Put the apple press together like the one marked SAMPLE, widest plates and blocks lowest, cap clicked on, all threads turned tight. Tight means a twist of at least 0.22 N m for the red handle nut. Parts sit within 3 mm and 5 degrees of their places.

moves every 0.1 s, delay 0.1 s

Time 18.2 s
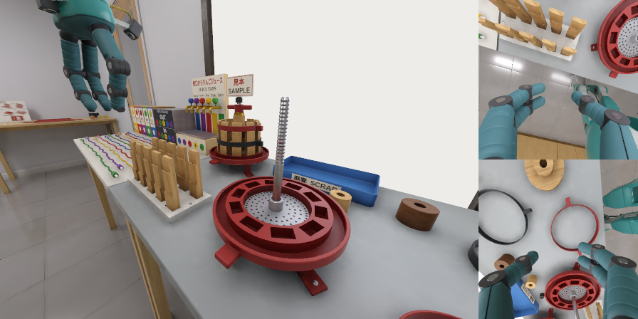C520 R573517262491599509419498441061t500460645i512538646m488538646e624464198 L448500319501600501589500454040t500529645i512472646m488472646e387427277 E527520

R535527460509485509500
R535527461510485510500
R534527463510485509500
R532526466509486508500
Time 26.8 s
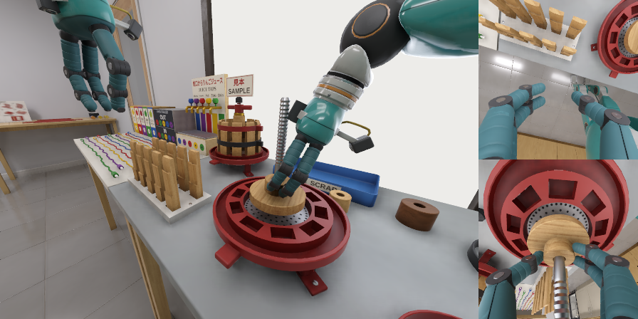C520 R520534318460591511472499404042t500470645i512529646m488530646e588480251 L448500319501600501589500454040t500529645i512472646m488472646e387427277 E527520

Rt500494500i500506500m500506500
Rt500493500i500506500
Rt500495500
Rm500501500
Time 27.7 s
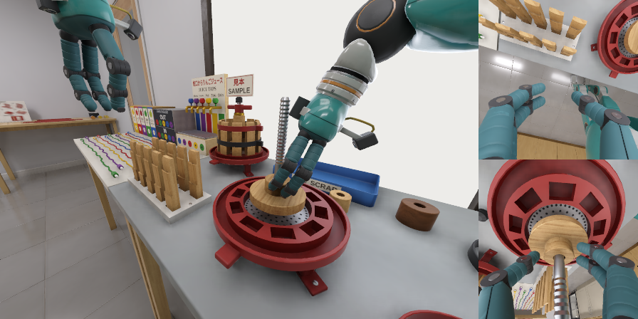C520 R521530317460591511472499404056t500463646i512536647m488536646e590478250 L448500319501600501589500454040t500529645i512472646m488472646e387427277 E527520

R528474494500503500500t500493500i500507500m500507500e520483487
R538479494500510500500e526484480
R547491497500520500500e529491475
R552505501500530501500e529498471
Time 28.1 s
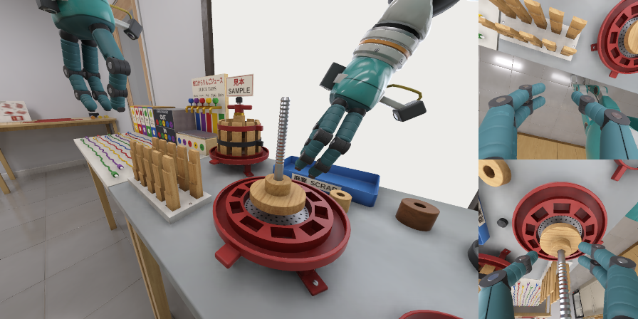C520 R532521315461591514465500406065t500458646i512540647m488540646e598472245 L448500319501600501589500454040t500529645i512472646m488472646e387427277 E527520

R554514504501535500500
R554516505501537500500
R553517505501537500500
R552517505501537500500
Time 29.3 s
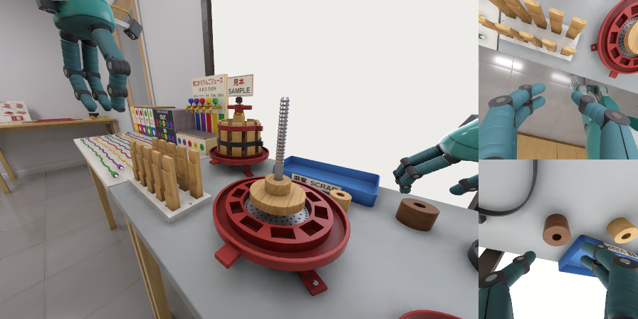C520 R598541321513589544404500528069t500456646i512543647m488542646e614477225 L448500319501600501589500454040t500529645i512472646m488472646e387427277 E527520

hold
hold
hold
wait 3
R499508501
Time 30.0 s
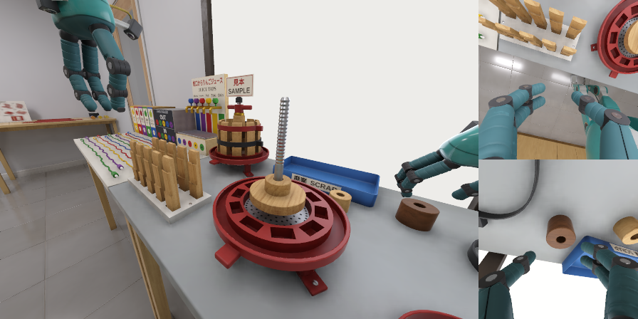C520 R598541321513589543404500529069t500456646i512543647m488542646e614477225 L448500319501600501589500454040t500529645i512472646m488472646e387427277 E527520

R498516502
R497522502
R498523501t500504500i500496500m500496500
R499520500t500512500i500488500m500488500
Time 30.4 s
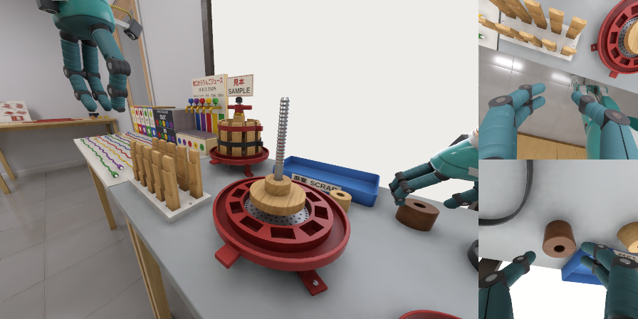C520 R597549322513589543404500529069t500456646i512543647m488542646e613481226 L448500319501600501589500454040t500529645i512472646m488472646e387427277 E527520

R500514500t500512500m500488500
R500508500500499499500t500504500i500497500m500498500
Rt500508498i500494499m500494499
R499500500500500500500t500521494i500484496m500485497
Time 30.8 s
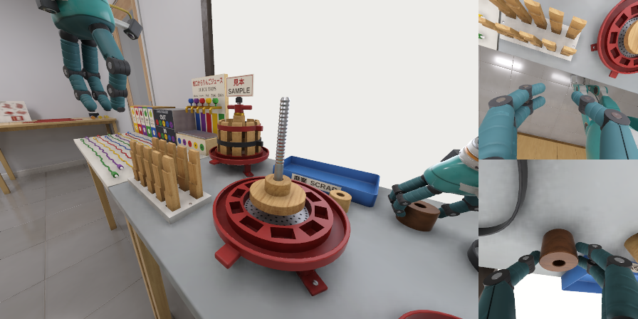C520 R597554322513589543404501528051t500466646i512534647m488534646e612484227 L448500319501600501589500454040t500529645i512472646m488472646e387427277 E527520

R499500500t500532488i500474493m500475493
Rt500532488i500473492m500475493
Rt500533487i500471491m500473492
Rt500532488i500472492m500474493
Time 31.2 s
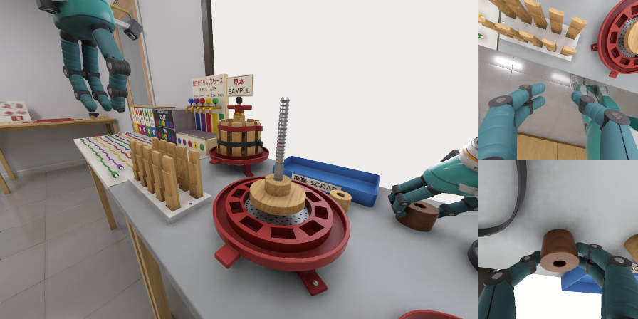C520 R597554322513589543404500529046t500469645i512533646m488531646e612484227 L448500319501600501589500454040t500529645i512472646m488472646e387427277 E527520

Rt500531488i500473492m500475493
R500498500t500530489
R500490500i500474493m500476493
R500479501
R497468500500497500500
R493460499500493500500
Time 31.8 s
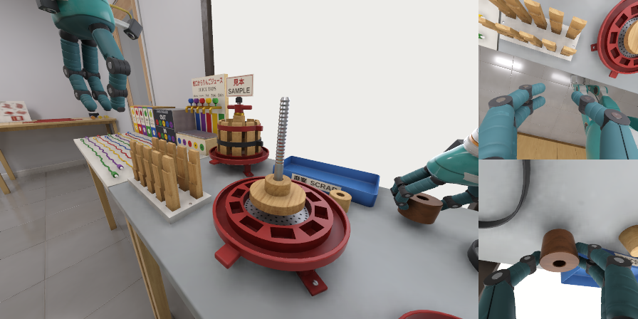C520 R597548322513589544404500528046t500469645i512533646m488531646e612482227 L448499319501600501589500454040t500529645i512472646m488472646e387427277 E527520

R486452499500486500500e505473495
R479448499500479500500e504472496
R477446499500477500500e502474497
R477446498500477500500
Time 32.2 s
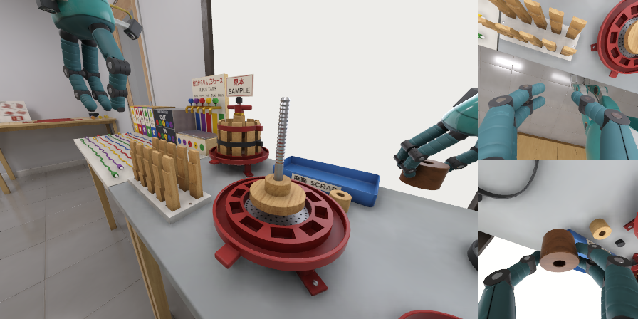C520 R588523321500589546400500500046t500469645i512533646m488531646e615469225 L448500319501600501589500454040t500529645i512472646m488472646e387427277 E527520

R477445499500477500500
R476447499499477501500
R473449499499476501500
R469451499500475500500
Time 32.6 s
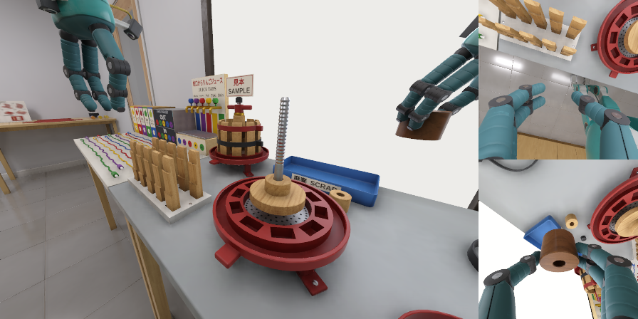C520 R579503321486589543405500470046t500469645i512533646m488531646e614462225 L448500319501600501589500454040t500529645i512472646m488472646e387427277 E527520

R463457499500474500500
R455465499500473500500t500529490e483485519
R449476498500474500500e480489522
R445486498500475500500e478495524
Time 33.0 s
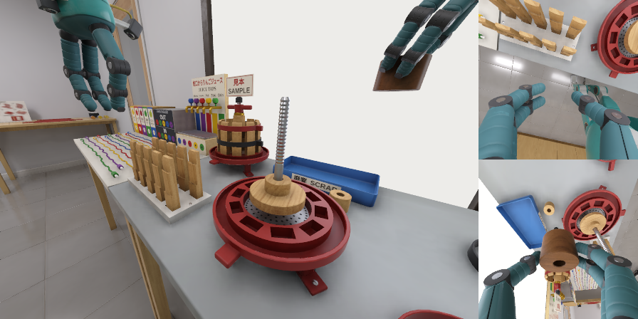C520 R558484319469589533427500431046t500468645i512533646m488531646e605454235 L448500319501600501589500454040t500529645i512472646m488472646e387427277 E527520

R442494498500476500500e476498525
R442499498500477500500e474500525
R443500497500477500500
R447500497500479501500
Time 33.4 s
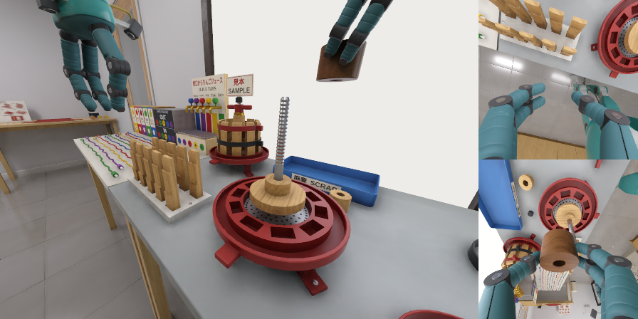C520 R532483318460589520456500410046t500468645i512533646m488531646e594454246 L448499319501600501589500454040t500529645i512472646m488472646e387427277 E527520

R461506498500485501500
R477510499500491500500
R490507500500496500500
hold
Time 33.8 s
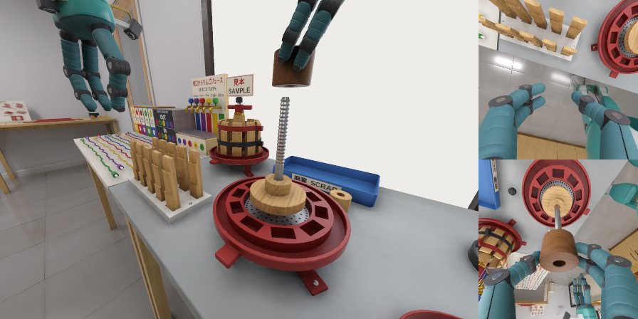C520 R520486317457589513471500404046t500468645i512533646m488531646e587456251 L448500319501600501589500454040t500529645i512472646m488472646e387427277 E527520

R500500500
hold
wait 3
R499505500501500500500
R499510500
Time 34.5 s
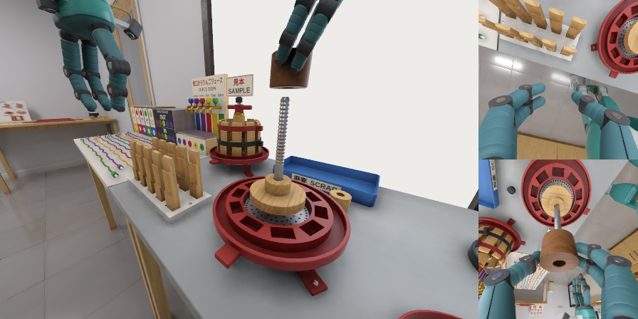C520 R520486317457589513471500404046t500468645i512533646m488531646e587456252 L448499319501600501589500454040t500529645i512472646m488472646e387427277 E527520

R499512500500500499500
R499513500
R500521500e503508499
R501529500e505513498
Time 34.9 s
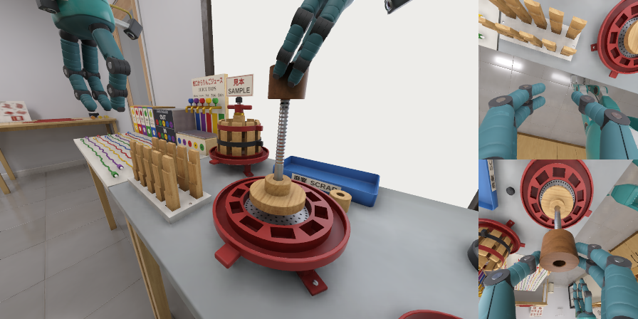C520 R519492317457589513471501404046t500468645i512533646m488531646e588460251 L448500319501600501589500454040t500529645i512472646m488472646e387427277 E527520

R500535500e505518499
R500542500e505523499
R501543500e504524499
R500541500e503522498
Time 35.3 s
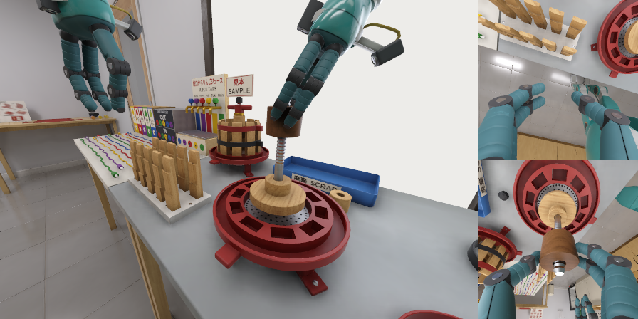C520 R519506318457589513471501404046t500468645i512533646m488531646e589467251 L448500319501600501589500454040t500529645i512472646m488472646e387427277 E527520

R500535500
R500528500
R500518500
R500511500
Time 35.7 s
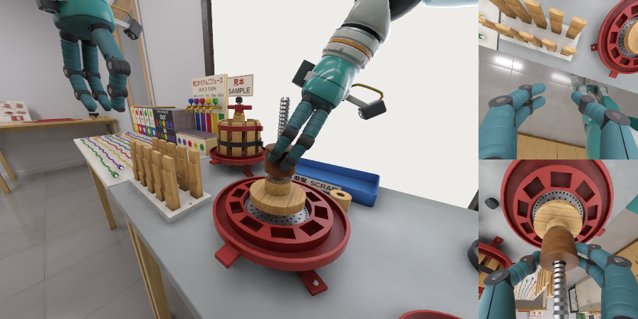C520 R519523318457589513471501404046t500468645i512533646m488531646e590476251 L448500319501600501589500454040t500529645i512472646m488472646e387427277 E527520

R500505499
hold
R501501500
hold
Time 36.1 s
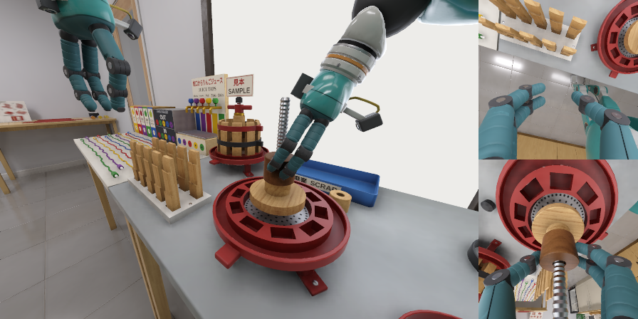C520 R519525318457589513471501404046t500468645i512533646m488531646e590477250 L448500319501600501589500454040t500529645i512472646m488472646e387427277 E527520

Rt500522494i500481496m500482496
Rt500508499i500493499m500494499
Rt500499500i500501500m500501500
R500501500t500498500i500502500m500502500
Rt500497500i500503500m500503500
